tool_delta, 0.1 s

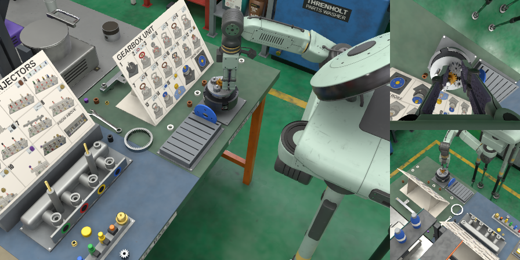R 108 1000 1065, 0 100 0, -3 0 -100, 27. Base. Camera 1143, -1 77 64, 100 1 0

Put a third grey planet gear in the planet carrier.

R500500500500500500513
